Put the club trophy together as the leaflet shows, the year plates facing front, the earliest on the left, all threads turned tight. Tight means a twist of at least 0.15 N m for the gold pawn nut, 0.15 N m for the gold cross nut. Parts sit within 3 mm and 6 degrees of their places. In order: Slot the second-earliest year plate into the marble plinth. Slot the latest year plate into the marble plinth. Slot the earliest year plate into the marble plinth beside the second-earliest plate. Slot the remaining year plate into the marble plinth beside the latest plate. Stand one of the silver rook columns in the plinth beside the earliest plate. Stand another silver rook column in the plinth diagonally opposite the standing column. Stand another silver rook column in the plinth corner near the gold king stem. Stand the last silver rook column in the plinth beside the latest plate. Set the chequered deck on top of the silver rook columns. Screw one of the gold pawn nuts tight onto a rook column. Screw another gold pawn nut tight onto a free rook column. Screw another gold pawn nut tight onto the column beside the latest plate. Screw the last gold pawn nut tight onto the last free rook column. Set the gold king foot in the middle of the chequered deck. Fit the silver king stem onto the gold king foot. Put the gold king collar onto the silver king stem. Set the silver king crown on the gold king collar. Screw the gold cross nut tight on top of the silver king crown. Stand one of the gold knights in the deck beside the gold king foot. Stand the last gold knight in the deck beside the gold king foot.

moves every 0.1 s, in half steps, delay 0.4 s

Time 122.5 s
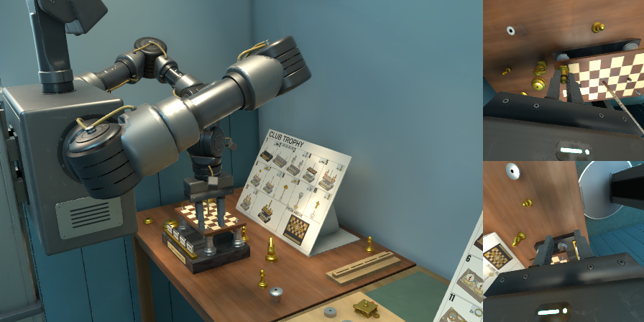C517 R478629529500600500410500457040e520529497 L471636605500600500503500400013e430534637

L502502498500614500500
L502502498500612500500
L502502498500614500500e500506502
L502502498500614500500
L500502498498608500500
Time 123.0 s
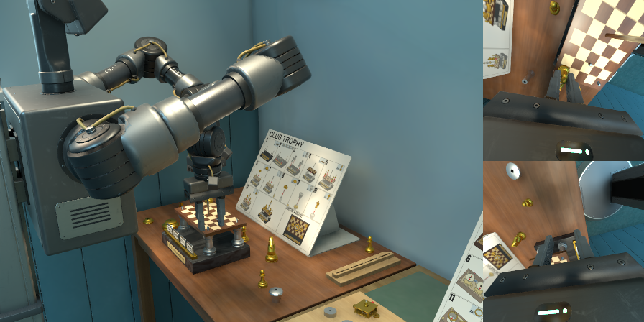C517 R478628529500600500410500457040e520529497 L471636605500600500416500446013e431534637

L500502498498568500500
L500502498500526500500
hold
hold
L500500500500500500500
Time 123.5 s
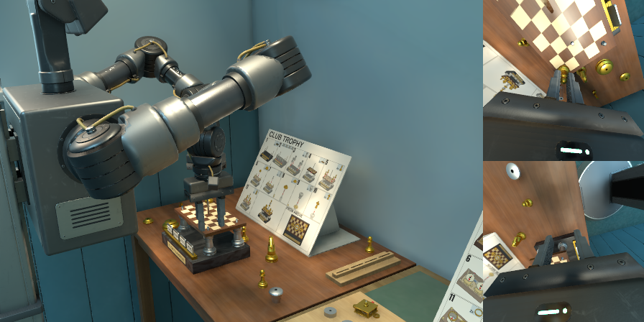C517 R478629529500600500410500457040e520529497 L471636605500600500410500543013e430534637

hold
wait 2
L500500498500472500511
L500500498500442500500
L500500498498418500500
L500500498500402500500
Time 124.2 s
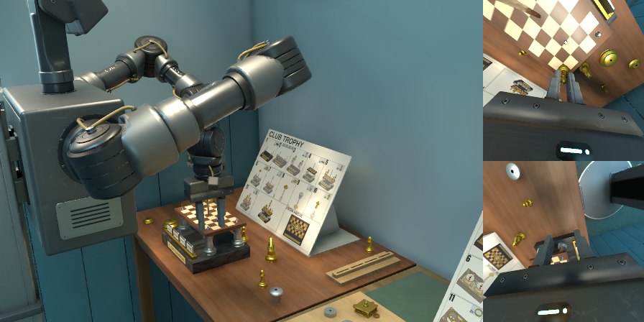C517 R478629529500600500410500457040e520529497 L471636605500600501415500553013e430533637

L500500500500394500500e500508502
L500500500500392500500
L500500500500392500500
L500500500500392500500
L500500500500392498500e498508502
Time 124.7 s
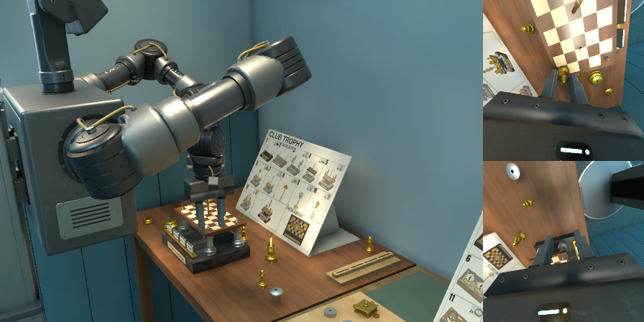C517 R478629529500600500410500457040e520529497 L471636604500600500400500492024e430536638

L500500500500392500500
L500498498500392500500
L500498498500390500500
L500500500500392500500e498506502
L500500500500390500500
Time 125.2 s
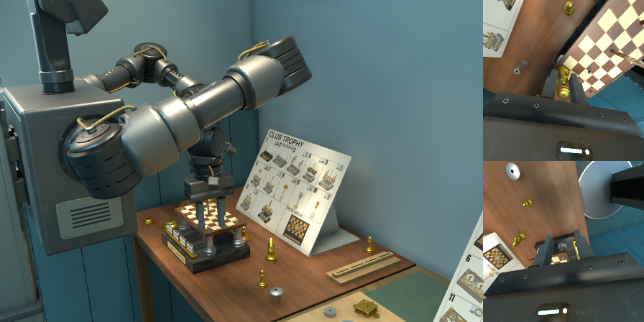C517 R478629529500600500410500457040e520529497 L471636605500600500451500413024e429538639

L500500500500392500500
L500500500500392500500
L500500500500392500500e500508502
L500500500500392500500
L500500500500392500500
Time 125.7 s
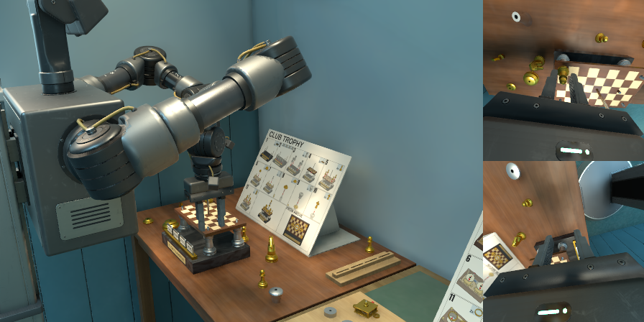C517 R478629529500600500410500457040e520529497 L471636604500600500546500411024e429540639

L498500500500392500500e500494498
L500498500500392500500e504482494
L500498498500392500500
L500498498500392500500
L498500500500392500500e498508502
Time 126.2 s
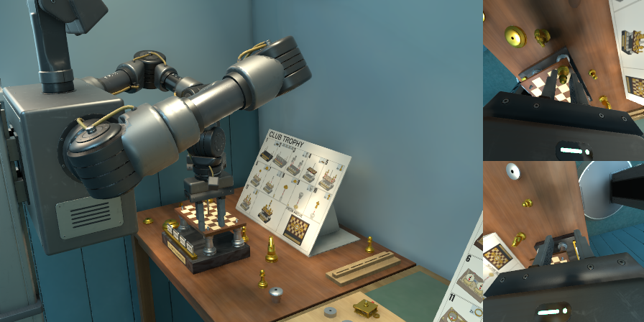C517 R478629529500600500410500457040e520529497 L471636605500600500599500489024e428543641

L500500502500390500500
L500500500500396500476e500498500
L500500500500414500500
L500500498500442500500
L500500500500488500500
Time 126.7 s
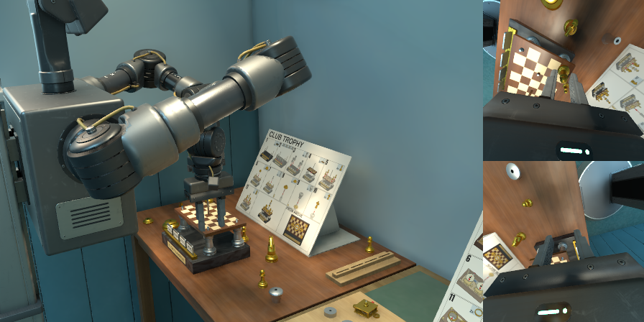C517 R478629529500600500410500457040e520529497 L471636604500600500564500577024e428543640

L500500500500534500500e502494498
L500500500500576500500
L500500500500602500500e502486496
L500500500500612500500
L500500500500612500500
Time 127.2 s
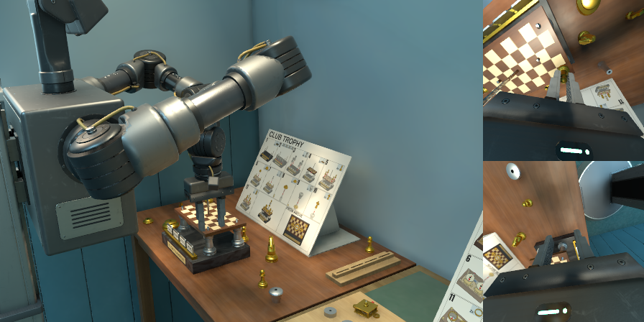C517 R478629529500600500410500457040e520529497 L471636605500600500522500598013e428543640

L500500500500612500500
L500500500500614500500e504486494
L500500500500616500500
L500500500502614500500
L500500500502612500500
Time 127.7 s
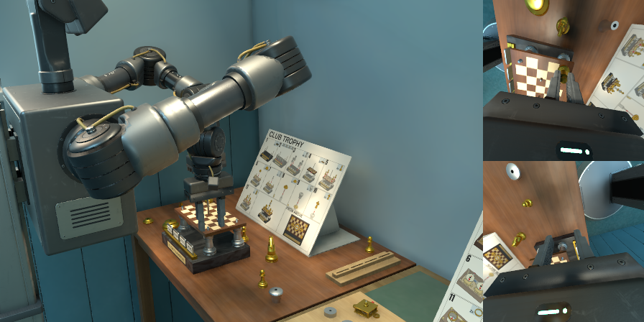C517 R478629529500600500410500457040e520529497 L471636604500600500591500542013e429541640

L502500500500614500500e504484494
L502500500500614500500
L502500500500614500500
L502500500500614500500
L502500500500614500500e506486492
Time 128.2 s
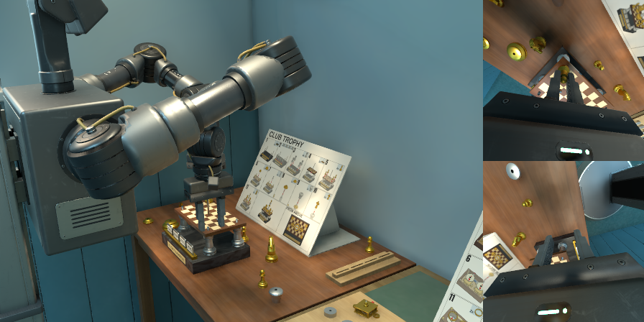C517 R478629529500600500410500457040e520529497 L471636604500600500582500443013e429538639

L502500500500614500500
L502500500500614500500
L502500498500614498500
L502500498500616498500
L502500498500616500500e500506502
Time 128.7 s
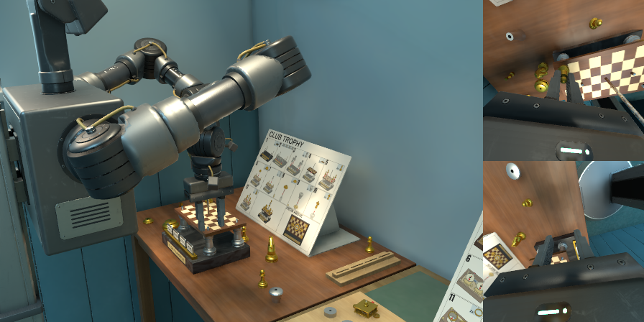C517 R478629529500600500410500457040e520529497 L471636605500600500493500400013e430535637

L502500498500614500500
L502500498500612500500
L502500498500614500500
L502500498500614500500e504488494
L500500498500606500500
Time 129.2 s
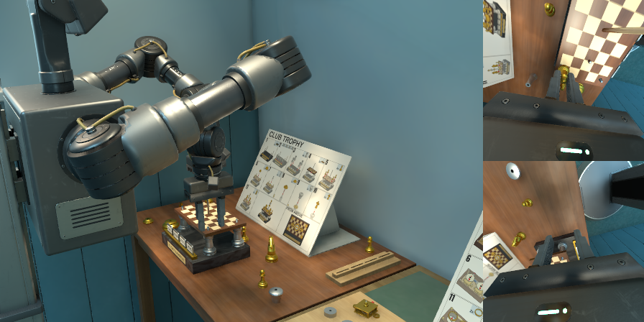C517 R478629529500600500410500457040e520529497 L471636605500600500411500455013e430534637

L500500498500568500500
L500500498500526500500
hold
hold
L500500498500472500511
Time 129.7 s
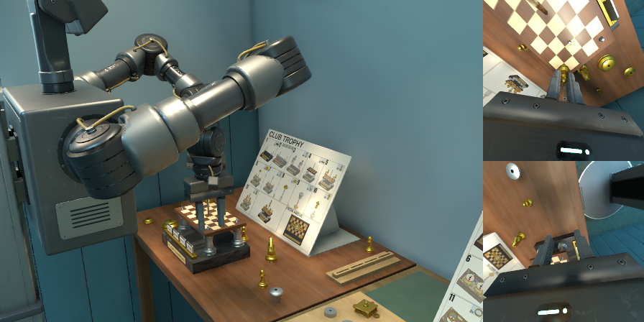C517 R478629529500600500410500457040e520529497 L471636605500600500413500549013e431532636

L500500498500444500500
L500500498500416500500e500506502
L500500500500400500500
L500500500498394500500
L500500500500392500500e496510506
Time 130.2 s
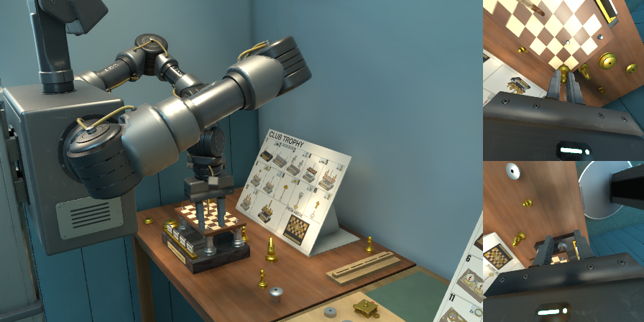C517 R478629529500600500410500457040e520529497 L471636605500600500409500542020e431532636

L500500500500392500500
L500500498500392500500
L500500500500392500500e498508504
L500500500500392500500
L500500500500392500500
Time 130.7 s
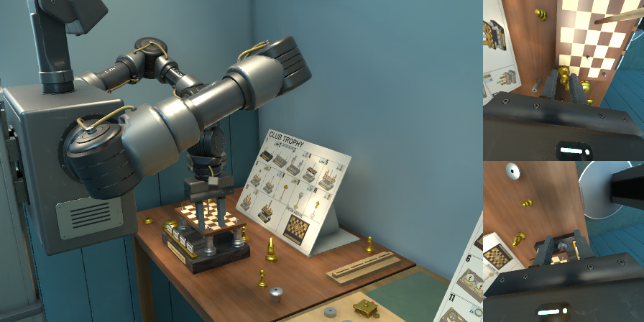C517 R478629529500600500410500457040e520529497 L471636605500600500411500454024e430534637

L498500500500392500500
L500500500500392500500e498506502
L500500500500390500500
L500500498502390500500
L500500498502392500500
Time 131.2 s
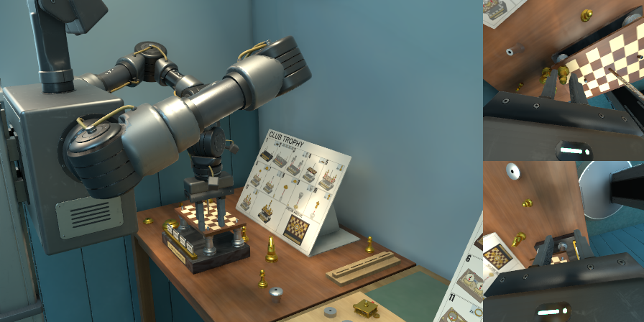C517 R478629529500600500410500457040e520529497 L471636604500600500488500401024e430537638

L500500500500392500500e500510502
L500500502500392500500
L500500500500392500500
L500500498500392500500e498504502
L500500500500392500500
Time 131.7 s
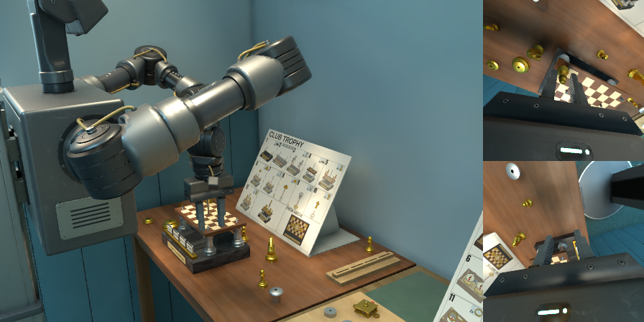C517 R478629529500600500410500457040e520529497 L471636604500600500577500436024e429540639

L500498500500392500500
L500498500500392500500
L500500500500390500500e500496500
L500502500500392500500e504486496
L500500498500396500476
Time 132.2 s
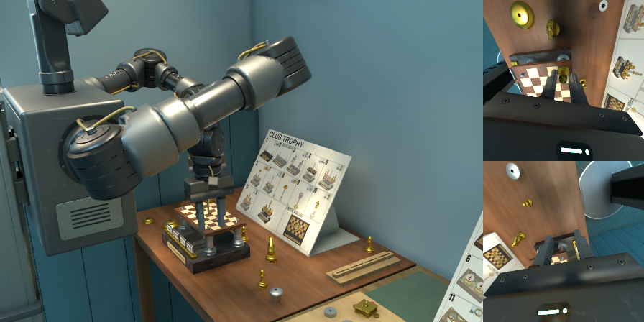C517 R478629529500600500410500457040e520529497 L471636605500600500596500528024e429542640

L500498498500416500500
L498500500500440500500e498500500
L498500500500488500500
L498500500500536500500
L498500500500576500500
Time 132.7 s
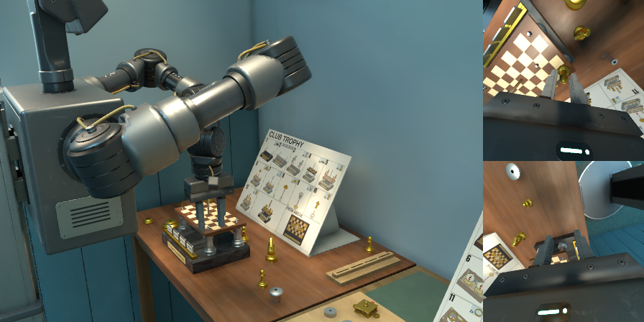C517 R478629529500600500410500457040e520529497 L471636604500600500532500595017e429542640

L498500500500602500500
L498500500500612500500e502486496
L500500500500614500500
L500500500500614500500
L500500500500612500500
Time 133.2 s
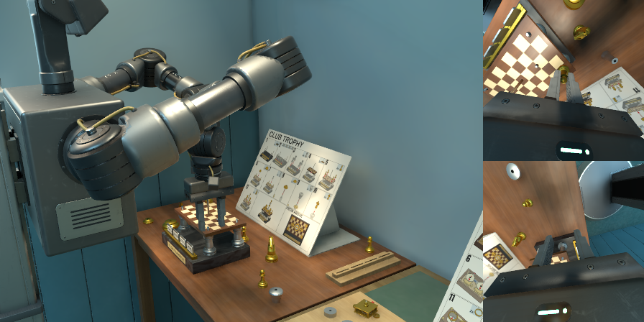C517 R479629529500600500410500457040e520529497 L471636604500600500550500586013e429542640

L500500502502614500500e506486494
L500500502502616500500
L500500502500614500500
L502500502500612500500e504488494
L502500500500614500500
